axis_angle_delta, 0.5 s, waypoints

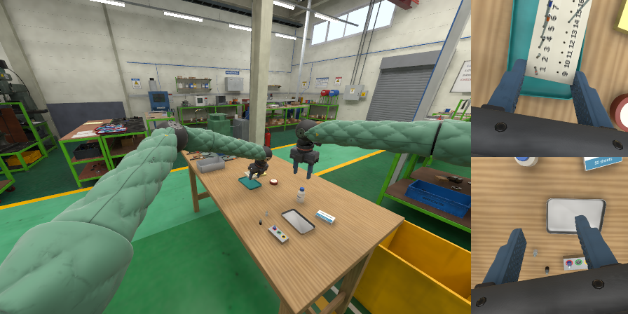R 885 37 222, 10 -5 -99, -43 -90 0, 55. L 1023 310 69, 27 33 -91, 78 -63 0, 49. Camera 152 41 583, 84 39 -38, 42 -91 0

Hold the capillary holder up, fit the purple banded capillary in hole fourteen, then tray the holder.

right position: 0.0 0.1 0.0; rotation: -0.22 0.43 0.87 0.6
left position: 0.0 0.1 -2.4; rotation: 0.00 -0.08 1.00 4.4; gripper: 3.9
